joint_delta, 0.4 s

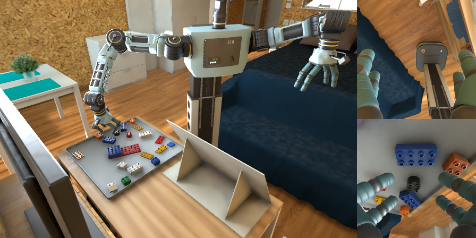R joints 62 113 -111 90 -75 60 -93, 110 -608 66, -24 14 -96, -48 -88 0, 54, tips 19 -35 118, 19 35 118, -19 35 118, -19 -35 118. L joints 118 42 -103 85 -70 98 -47, 508 214 393, 0 0 -100, 0 -100 0, 112, tips 19 66 131, 19 -66 131, -19 -66 131, -19 66 131. Torso joints 772. Base. Camera 1164 -471 733, -83 19 -52, 23 97 -2

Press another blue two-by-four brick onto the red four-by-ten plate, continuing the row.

R496437437453531433499499t500500500i500500500m500500500r500500500 L500500500501500500500500 B500500500
